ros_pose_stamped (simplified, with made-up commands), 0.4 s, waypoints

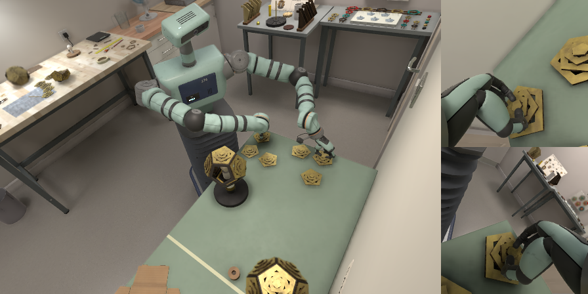R 324 220 16, 0 -1 -100, -75 66 -1, 8, tips 15 24 90, 15 53 91, 5 37 57. L 590 383 16, 1 0 -100, -84 -54 0, 8, tips 14 -24 90, 15 -53 91, 5 -36 57. Base. Camera 1117 -202 927, -67 16 -73, 39 91 -16
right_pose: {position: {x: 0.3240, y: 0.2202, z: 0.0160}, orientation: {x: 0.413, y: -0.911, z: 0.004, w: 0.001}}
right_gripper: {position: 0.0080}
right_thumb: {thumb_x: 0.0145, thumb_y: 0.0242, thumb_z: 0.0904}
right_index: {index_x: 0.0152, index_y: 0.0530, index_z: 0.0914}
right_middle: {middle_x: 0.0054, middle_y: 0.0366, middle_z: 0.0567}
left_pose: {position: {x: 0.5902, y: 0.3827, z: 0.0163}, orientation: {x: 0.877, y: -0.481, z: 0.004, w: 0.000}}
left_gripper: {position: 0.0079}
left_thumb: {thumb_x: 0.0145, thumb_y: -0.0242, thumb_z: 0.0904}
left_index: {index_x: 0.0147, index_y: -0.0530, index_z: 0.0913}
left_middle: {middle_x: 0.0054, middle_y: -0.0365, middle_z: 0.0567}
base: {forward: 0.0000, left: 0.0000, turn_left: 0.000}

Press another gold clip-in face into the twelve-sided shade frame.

right_pose: {position: {x: 0.3237, y: 0.1642, z: 0.0763}, orientation: {x: 0.413, y: -0.911, z: 0.004, w: 0.001}}
right_gripper: {position: 0.0000}
right_thumb: {thumb_x: 0.0153, thumb_y: 0.0269, thumb_z: 0.0888}
right_index: {index_x: 0.0157, index_y: 0.0498, index_z: 0.0900}
right_middle: {middle_x: 0.0054, middle_y: 0.0366, middle_z: 0.0570}
left_pose: {position: {x: 0.5487, y: 0.3437, z: 0.0870}, orientation: {x: 0.877, y: -0.481, z: 0.004, w: 0.000}}
left_gripper: {position: 0.0000}
left_thumb: {thumb_x: 0.0146, thumb_y: -0.0259, thumb_z: 0.0891}
left_index: {index_x: 0.0150, index_y: -0.0507, index_z: 0.0900}
left_middle: {middle_x: 0.0054, middle_y: -0.0365, middle_z: 0.0566}
